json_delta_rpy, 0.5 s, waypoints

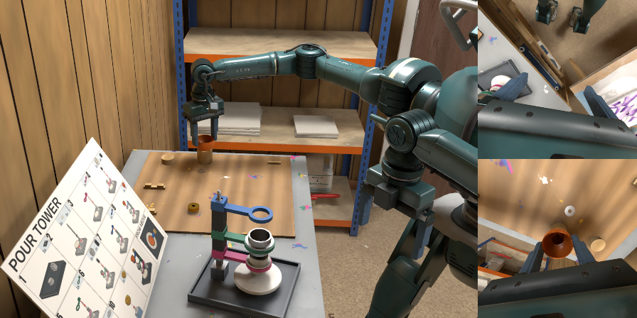R 293 -697 84, 0 0 -100, 100 -2 0, 54. L 352 6 198, 0 0 -100, 0 100 0, 110. Base. Camera 1010 422 754, -53 -70 -49, -80 60 1

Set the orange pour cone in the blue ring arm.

{"right": {"position": {"x": 2.8, "y": 3.2, "z": 38.5}, "rotation": {"roll": 0.0, "pitch": 0.0, "yaw": -0.5}, "grip": 0.47}, "left": {"position": {"x": 0.0, "y": 0.0, "z": 0.1}}}
